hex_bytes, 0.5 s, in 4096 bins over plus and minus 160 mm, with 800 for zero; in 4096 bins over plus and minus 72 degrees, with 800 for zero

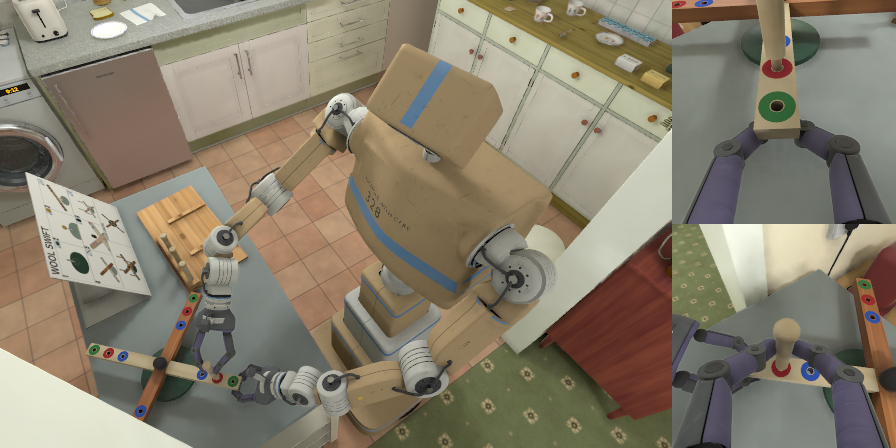R -290 958 289, -11 61 -78, -99 -2 12, 10, tips 0 -13 145, 0 13 146. L -247 1063 281, -81 56 17, 21 0 98, 0, tips 0 6 145, 0 -5 146. Base. Camera 1100, 1 80 60, 100 -1 0

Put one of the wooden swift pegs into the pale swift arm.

7C0802838800800800FFF8008008008008008008137FB7F7800800800FFF800800800800800800800800800
